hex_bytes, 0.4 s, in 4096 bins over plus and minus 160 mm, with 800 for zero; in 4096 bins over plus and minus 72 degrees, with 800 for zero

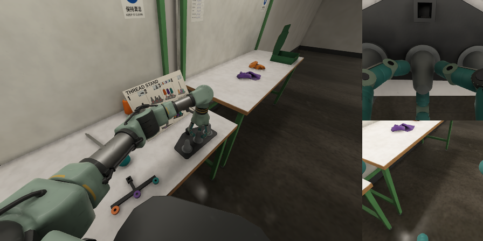R 566 233 216, 27 34 90, 78 47 -42, 142, tips 0 -82 147, 71 41 147, -71 41 147. L 93 522 504, 0 100 0, 27 0 96, 35, tips 0 25 146, 23 -13 147, -22 -13 146. Base. Head 15 40. Camera 589, 0 65 76, 100 0 0

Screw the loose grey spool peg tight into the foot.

8008008008008008000008008008008008008008008008007FE7F77FE8027F42D2BFB800800800800800800800800800800800800800800
